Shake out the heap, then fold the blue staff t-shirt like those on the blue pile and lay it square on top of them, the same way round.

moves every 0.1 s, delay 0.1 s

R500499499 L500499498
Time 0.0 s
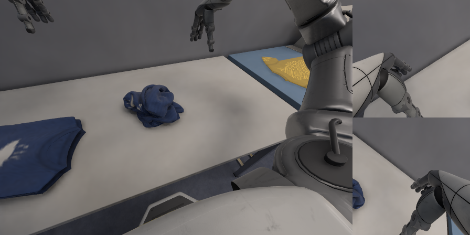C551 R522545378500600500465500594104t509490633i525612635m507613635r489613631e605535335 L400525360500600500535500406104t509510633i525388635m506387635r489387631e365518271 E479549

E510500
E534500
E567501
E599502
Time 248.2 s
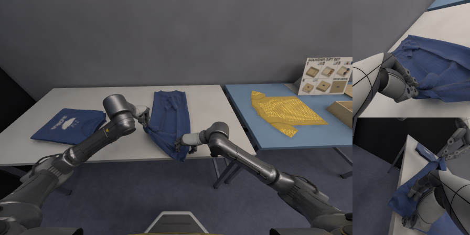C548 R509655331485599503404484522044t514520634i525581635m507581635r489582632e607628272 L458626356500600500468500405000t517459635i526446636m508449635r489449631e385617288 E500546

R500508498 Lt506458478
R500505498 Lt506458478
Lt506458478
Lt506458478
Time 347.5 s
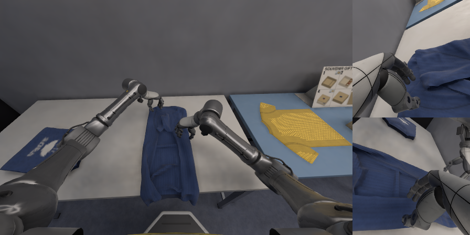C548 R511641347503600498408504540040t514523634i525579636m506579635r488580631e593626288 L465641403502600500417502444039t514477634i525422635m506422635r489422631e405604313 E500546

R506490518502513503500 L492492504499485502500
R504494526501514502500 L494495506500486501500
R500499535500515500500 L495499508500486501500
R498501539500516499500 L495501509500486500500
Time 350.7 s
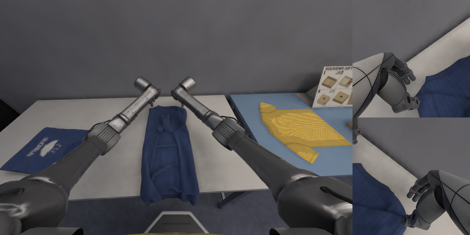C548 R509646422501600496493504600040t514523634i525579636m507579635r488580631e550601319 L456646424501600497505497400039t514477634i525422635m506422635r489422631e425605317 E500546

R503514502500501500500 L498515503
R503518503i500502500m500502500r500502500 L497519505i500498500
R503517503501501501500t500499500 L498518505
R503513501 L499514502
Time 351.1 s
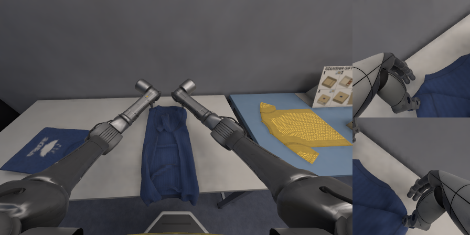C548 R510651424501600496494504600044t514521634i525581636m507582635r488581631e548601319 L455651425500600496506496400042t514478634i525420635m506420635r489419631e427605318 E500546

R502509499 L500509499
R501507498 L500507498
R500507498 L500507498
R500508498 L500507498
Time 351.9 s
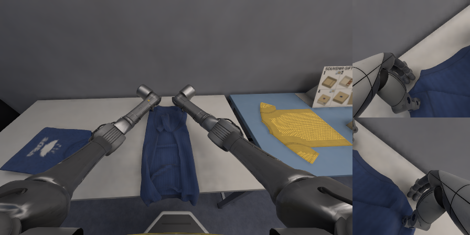C548 R510659425500600497495503600044t514521634i525581636m507582635r488582631e546602319 L454660426500600496506496400043t514479634i525420635m506420635r489419631e430606318 E500546

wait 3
Lt500500501
hold
R501498497
hold
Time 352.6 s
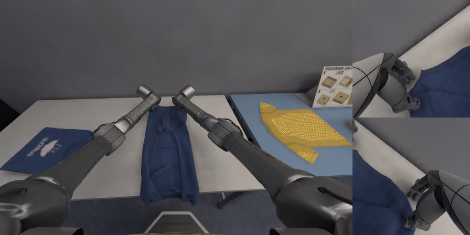C548 R511660425500600497495503600045t514520634i525581636m507582635r488582631e546602319 L454660427500600496506496400043t514479635i525420635m506420635r489419631e430606318 E500546

hold
L500499498
Lt500500499
R500500498
R500501498
R500502497 L501500498
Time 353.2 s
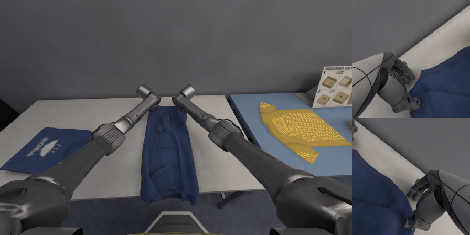C548 R511660424500600497495503600045t514520634i525581636m507582635r488582631e546602319 L454660426500600496506496400043t514479634i525420635m506420635r489419631e430606318 E500546

R501502497t500499499
R501502498
R501502498 L500500499
hold
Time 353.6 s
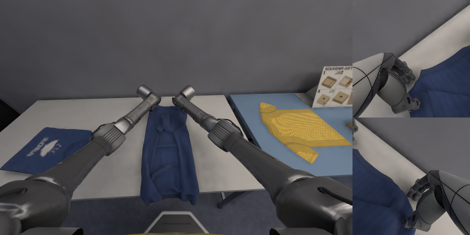C548 R511660424500600497495503600045t514520633i525581636m507582635r488582631e546602319 L454660427500600496506496400043t514479634i525420635m506420635r489419631e430606318 E500546

Rt500499501
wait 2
Rt500499501
Rt500500501i500498500m500498500r500498500 Lt500499501i500501500m500502500r500501500
Rt501504500i500495500m500495500r500495500 Lt501496500i500504500m500505500r500505500
Rt501505500i500495500m500495500 Lt501496500m500505500
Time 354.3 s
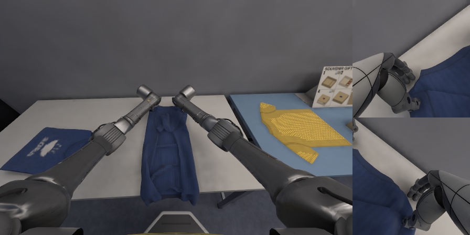C548 R511660425500600496495504600044t514521634i525580636m507580635r488581631e546602319 L454660427500600496506496400042t514479634i525420635m506421635r489419631e430606318 E500546

Rt501505500i500495500m500495500r500495500 Lt501495500i500504500m500505500r500505500
Ri500495500m500495500r500495500 Li500504500m500505500r500505500
Rt501505500i500495500m500495500r500495500 Lt501496500i500504500m500505500
Rt501506500i500495500m500495500r500495500 Lt501495500i500504500m500505500r500505500
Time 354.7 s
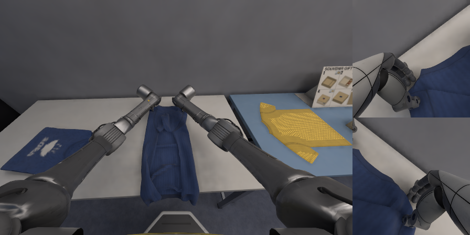C548 R511660425500600496495504600035t514523634i525573636m506574635r488574631e546602319 L454660427500600496506496400033t514475634i525426635m506428635r489426631e430606318 E500546

R501501499i500494500m500495500r500495500 Lt501495500i500504500m500505500r500505500
Rt501506500i500494500m500495500r500495500 Lt501495500i500504500m500505500
Rt501507500i500494500m500495500r500495500 Lt501494500i500504500m500505500r500505500
Rt501507500i500494500m500495500r500495500 Lt501494500i500504500m500505500r500505500
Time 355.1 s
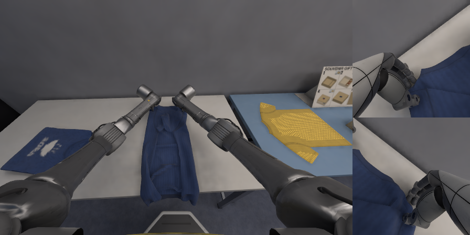C548 R511660425500600496495504600025t514526635i525567636m506568635r489568631e545602319 L454660427500600496506496400024t515472635i525430635m506434636r489432631e430606318 E500546

Rt501507500i500494500m500495500r500495500 Lt501494500i500504500m500505500
Rt501508500i500494500m500495500r500495500 Lt501493500i500505500m500506500r500505500
Rt501509500i500493500m500495500r500495500 Lt501493500i500505500m500506500r500505500
Rt502509499i500493499m500495500r500495500 Lt501492499i500505500m500506499r500505500
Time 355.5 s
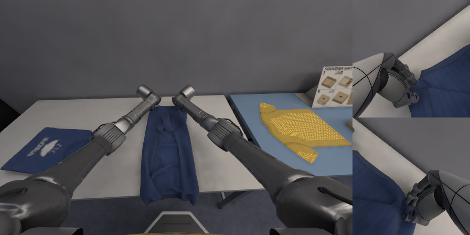C548 R511660425500600496495504600014t515531635i525560636m506562636r489562631e546602319 L454660427500600496506496400014t515468635i525435635m506440636r489438631e430606318 E500546

R501501498t501504499i500492499m500494500r500495500 Lt502491499i500505500m500506499r500505500
Ri499493499m500494500r500495500 Lt501496499i500505500m500506500r500505500
Rt500500499m500494499r500495500 L500500499i500506500m500505500r500505500
Rt501510498m500497499r500495500 Li500506500r500505500
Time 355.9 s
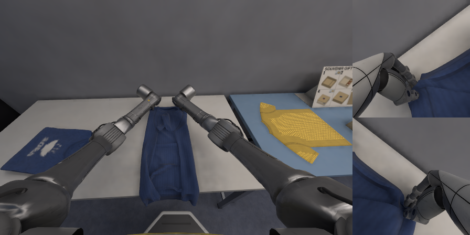C548 R511660425500600496495504600004t516534635i525553636m507556636r489556631e546602319 L454660427500600496506496400005t516464635i525441636m506446636r489444631e430606318 E500546

R501502498t503525492i497489495m499494496 Li500507499r500504500
Rt505538484i495483492m499491494 Lt501490498i499505498m500503499
Rt505540480i494479489m499489493 Lt503475491i497512494m500507496
Rt505538481 Lt505462483i495518490m499512493
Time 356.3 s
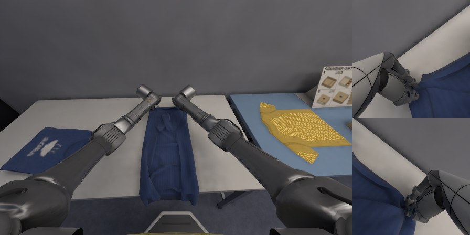C548 R511660424500600497495503600000t517539634i526553635m506553634r489551631e546602319 L454659427500600496506496400001t516464635i525447635m506448636r489448631e430606318 E500546

Rt505538481m499489495 Lt506457479i495520489m499513492
Rt505538481 Lt506458479
Rt505538481 Lt505459480
R501502498t505537481i493477488 Lt505460480
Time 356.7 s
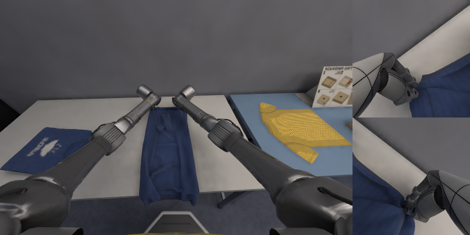C548 R510660424500600497495503600000t517541634i525554636m503549633r488550631e546602319 L454660427500600496506496400000t517461634i525446636m504448636r489449631e430606318 E500546

Rt505537481i493476488 Lt505460480
Rt505537481 Lt505460480
R501502499t505537481 Lt505460480
Rt505538481 Lt505460480
R501502498t505538481 Lt505460480
Rt505538480 Lt505460480
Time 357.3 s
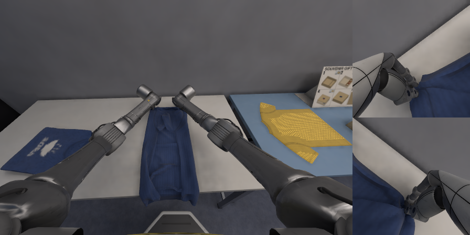C548 R510660425500600497495503600000t517541634i526554636m503549634r488550631e545602319 L454660427500600497506497400000t517461634i525445636m504448636r489449631e430606318 E500546

Rt505538480m502492496 Lt505460480
Rt505538480 L500501499t505460480
Rt505538480 Lt505460480
Rt505538480 Lt505460480
R501501498t505538480 Lt505460480
Rt505538480 Lt505460480
Rt505538480 Lt505460480
Rt505538480 Lt505460480
Rt505538480 Lt505460480
Rt505538480 Lt505460480
Rt505538480 L500500499t505460480
R501497498501500500500t505538480 L501497498501500500500t505460480
R502493498502499500500t505538480 L501493498502500500500t505460480
R502491498502499500500t505538480 L500490498503500500500t505460480
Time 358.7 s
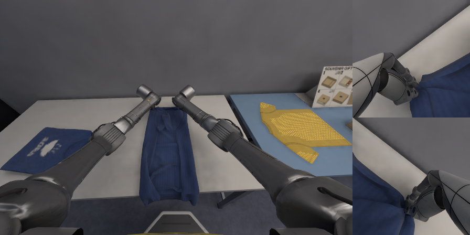C548 R510659424500600497495503600000t517542634i526554636m503549634r489550631e546602319 L454659427500600497506497400000t517461634i525445636m504448636r489449631e430606318 E500546

R501488497502500500500t505538480 L501488497503500500500t505460480
R500483497503500500500t505537480 L501484497503500500500t505461480
R501480498504500500500t505537480 L500480498504500500500t505461480
R501479498504500500500t505537480 L500479498504500500500t505461480
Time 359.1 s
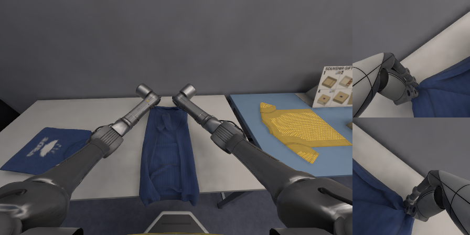C548 R511656424500600500494500600000t517542634i526554636m503548633r489550631e550604317 L454656426500600500506500400000t517461634i525445636m504448636r489449631e427608316 E500546

R500479497504500500500t505537481 L500479498504500500500t505461480
R500478498504500500500t505537481 L501478498504500500500t505461480
R501479498503500501500t505537480 L501479498503500500500t505461480
R501487499502500501500t505537480 L500486499502500501500t505461480
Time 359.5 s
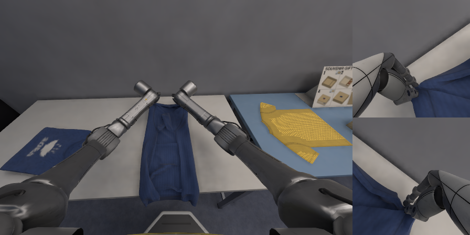C548 R511646424500600507494493600000t517542634i526554636m503548633r489550631e553606317 L454646426500600507506507400000t517461634i525445636m504448636r489449631e423609315 E500546

R501495499501500500500t505537480 L500494499t505461480
R500499499t505537480 Lt505461480
Rt505537480 Lt505461480
Rt505537480 Lt505461480
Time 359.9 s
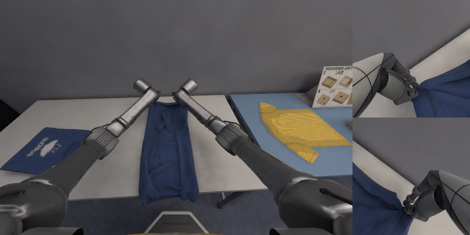C548 R511643424500600509494491599000t517542634i526554636m503548633r489550631e554606317 L454643426499600509506509401000t517461634i525445636m504448636r489449631e423609315 E500546

Rt505537480 Lt505461480
Rt505537480 Lt505461480
Rt505537480 L501499498t505461480
Rt505537480 Lt505461480
Rt505537480 Lt505461480
Rt505537480 Lt505461480
Rt505537480 Lt505461480
Rt505537480 Lt505461480
Rt505537480 Lt505461480
Rt505537480 Lt505461480
Rt505537480 Lt505461480
Rt505537480 Lt505461480
Rt505537480 Lt505461480
Rt505537480 Lt505461480
Rt505537480 Lt505461480
Rt505537480 Lt505461480
Rt505537480 Lt505461480
Rt505537481 Lt505461480
Rt505537481 Lt505461480
Rt505537480 Lt505461480
Rt505537480 Lt505461480
Rt505537480 Lt505461480
Rt505537480 Lt505461480
Rt505537480 Lt505461480
Rt505537480 Lt505461480
Rt505537480 Lt505461480
Rt505537480 Lt505461480
Rt505537480 Lt505461480
Rt505537480 Lt505461480
Rt505537480 Lt505461480
Rt505537480 Lt505461480
Rt505537480 Lt505461480
Rt505537480 L501498499t505461480
R500493500501500500500t505537480 L500492500501501500500t505461480
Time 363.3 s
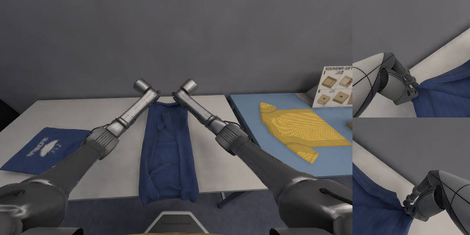C548 R511643424500600509494491599000t517542634i526554636m503548633r489550631e554606317 L454643426499600509506509401000t517461634i525445636m504448636r489449631e423609315 E500546

R501485501502500500500t505537480 L500485501502501500500t505461480
R501480502503500500500t505537480 L499481501503500500500t505461480
R501480503503500501500t505537480 L500481501503500500500t505461480
R501481503503500501500t505537480 L500481502503500500500t505461480
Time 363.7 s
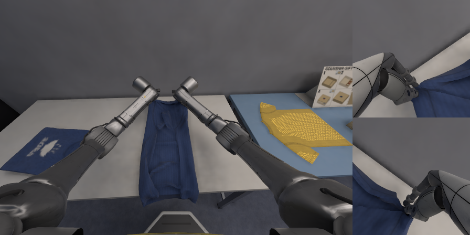C548 R511638425500599511494489599000t517542634i526554636m503548633r489550631e555605317 L454638427499599511506511401000t517461634i525445636m504448636r489449631e422608315 E500546

R501481503503500500500t505537480 L500480503503500500500t505461480
R502481503503500500500t505537480 L499481502502500500500t505461480
R502480503503500500500t505537480 L499481501502500500500t505461480
R501481502503500500500t505537480 L499481501503500500500t505461480
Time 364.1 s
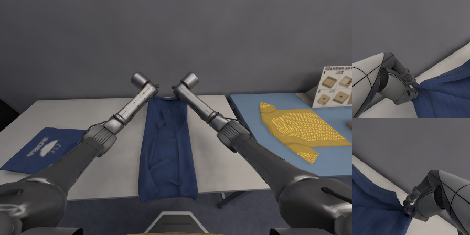C548 R511631427499599515494485599000t517542634i526554636m503548633r489550631e556603318 L454631428499599515506515401000t517461634i525445636m504448636r489449631e421606316 E500546

R501481502503500500500t505537480 L499480502503500500500t505461480
R501480503503500500500t505537480 L499481502503500500500t505461480e497491505
R501480503503500501500t505537480 L500481502503500500500t505461480
R500487501t505537480 L500487501t505461480
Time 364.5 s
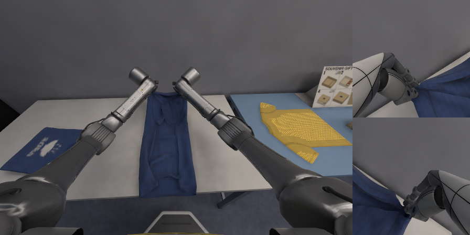C548 R511623429499598519494481598000t517542634i526554636m503548633r489550631e556601320 L453623430499598519506519402000t517461634i525445636m504448636r489449631e420604317 E500546

Rt505537480 L500494499t505461480
R501499499t505537480 Lt505461480
Rt505537480 Lt505461480
Rt505537480 Lt505461480
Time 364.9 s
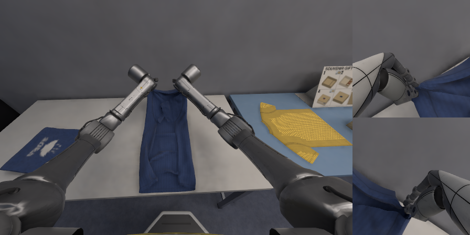C548 R511620430499598521494479598000t517542634i526554636m503548633r489550631e556600320 L453620430499598520506520402000t517461634i525445636m504448636r489449631e419602318 E500546

Rt505537480 Lt505461480
Rt505537480 Lt505461480
Rt505537480 Lt505461480
Rt505537480 Lt505461480
Rt505537480 Lt505461480
Rt505537480 Lt505461480
Rt505537480 Lt505461480
Rt505537480 Lt505461480
Rt505537480 Lt505461480
Rt505537480 Lt505461480
Rt505537480 Lt505461480
Rt505537480 Lt505461480
Rt505537480 Lt505461480
Rt505537480 Lt505461480
Rt505537480 Lt505461480
Rt505537480 Lt505461480
Rt505537480 Lt505461480
Rt505537480 Lt505461480
Rt505537480 Lt505461480
Rt505537480 Lt505461480
Rt505537480 Lt505461480
Rt505537480 Lt505461480
Rt505537480 Lt505461480
Rt505537480 Lt505461480
Rt505537480 Lt505461480
Rt505537480 Lt505461480
Rt505537480 Lt505461480
Rt505537480 Lt505461480
Rt505537480 Lt505461480
Rt505537480 Lt505461480
Rt505537480 Lt505461480
R500494494t505537480e503496502 L500493494t505461480
